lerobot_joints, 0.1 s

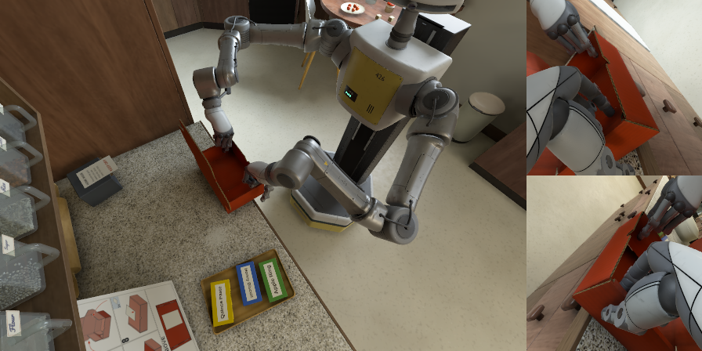R joints 70 61 -59 106 100 -56 -42, 669 -146 950, 29 3 -96, -5 100 1, 0, tips 18 48 134, 17 68 135, 7 48 68, -11 46 60. L joints 57 39 -33 109 75 -82 -25, 661 83 962, 26 4 -96, -8 100 2, 44, tips 12 -10 134, 16 -92 135, 7 -47 80, -11 -43 72. Torso joints 635. Base. Camera 845 403 1647, -29 -44 -85, -83 55 0
{"right_j1.pos": 70.5, "right_j2.pos": 60.8, "right_j3.pos": -58.7, "right_j4.pos": 106.1, "right_j5.pos": 100.2, "right_j6.pos": -56.0, "right_j7.pos": -42.1, "right_grip.pos": 0, "right_thumb_x.pos": 18.1, "right_thumb_y.pos": 47.6, "right_thumb_z.pos": 133.7, "right_index_x.pos": 16.5, "right_index_y.pos": 67.8, "right_index_z.pos": 134.6, "right_middle_x.pos": 7.2, "right_middle_y.pos": 48.4, "right_middle_z.pos": 67.6, "right_ring_x.pos": -11.2, "right_ring_y.pos": 46.4, "right_ring_z.pos": 60.0, "left_j1.pos": 57.2, "left_j2.pos": 39.0, "left_j3.pos": -33.1, "left_j4.pos": 108.6, "left_j5.pos": 74.7, "left_j6.pos": -82.3, "left_j7.pos": -24.8, "left_grip.pos": 42, "left_thumb_x.pos": 11.9, "left_thumb_y.pos": -9.8, "left_thumb_z.pos": 134.0, "left_index_x.pos": 16.1, "left_index_y.pos": -92.2, "left_index_z.pos": 135.2, "left_middle_x.pos": 6.7, "left_middle_y.pos": -46.9, "left_middle_z.pos": 80.3, "left_ring_x.pos": -10.8, "left_ring_y.pos": -43.3, "left_ring_z.pos": 71.5, "t1.pos": 635.4, "forward.pos": 0.0, "left.pos": 0.0, "turn_left.pos": 0.0}

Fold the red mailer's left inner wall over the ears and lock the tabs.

{"right_j1.pos": 70.5, "right_j2.pos": 60.7, "right_j3.pos": -58.7, "right_j4.pos": 106.0, "right_j5.pos": 100.2, "right_j6.pos": -56.0, "right_j7.pos": -42.1, "right_grip.pos": 0, "right_thumb_x.pos": 16.1, "right_thumb_y.pos": 62.6, "right_thumb_z.pos": 127.6, "right_index_x.pos": 18.6, "right_index_y.pos": 54.1, "right_index_z.pos": 130.3, "right_middle_x.pos": 7.2, "right_middle_y.pos": 48.5, "right_middle_z.pos": 67.7, "right_ring_x.pos": -11.2, "right_ring_y.pos": 46.5, "right_ring_z.pos": 60.4, "left_j1.pos": 57.1, "left_j2.pos": 39.0, "left_j3.pos": -33.3, "left_j4.pos": 108.3, "left_j5.pos": 74.5, "left_j6.pos": -82.0, "left_j7.pos": -25.7, "left_grip.pos": 43, "left_thumb_x.pos": 12.1, "left_thumb_y.pos": -9.4, "left_thumb_z.pos": 134.0, "left_index_x.pos": 16.3, "left_index_y.pos": -93.5, "left_index_z.pos": 135.3, "left_middle_x.pos": 6.9, "left_middle_y.pos": -46.9, "left_middle_z.pos": 80.5, "left_ring_x.pos": -10.8, "left_ring_y.pos": -43.5, "left_ring_z.pos": 70.8, "t1.pos": 635.3, "forward.pos": 0.1, "left.pos": -0.1, "turn_left.pos": 0.0}
